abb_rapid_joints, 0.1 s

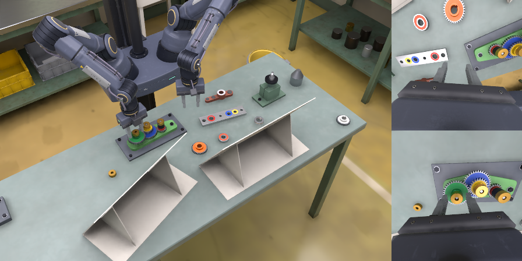R joints 32 32 34 119 -55 48 -143, 389 -236 935, 0 0 -100, -7 100 0, 45. L joints -3 48 37 101 -50 62 -141, 423 12 982, 0 0 -100, -47 -89 0, 45. Torso joints 581. Base. Camera 1388 -551 2091, -56 34 -75, 54 84 -3
T_ROB_R: MoveAbsJ [32.0,32.3,34.4,119.1,-55.0,48.1,-142.8], vmax, fine, tool0;
T_ROB_R: g_MoveTo 44.8;
T_ROB_L: MoveAbsJ [-3.0,47.8,36.7,101.1,-50.4,62.4,-141.3], vmax, fine, tool0;
T_ROB_L: g_MoveTo 44.9;
Set_torso [581.3];
Set_base [0.0,0.0,0.0];

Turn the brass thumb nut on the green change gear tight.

T_ROB_R: MoveAbsJ [32.3,32.3,34.6,119.1,-55.0,48.3,-144.6], vmax, fine, tool0;
T_ROB_R: g_MoveTo 4.8;
Set_base [0.0,-0.2,0.0];
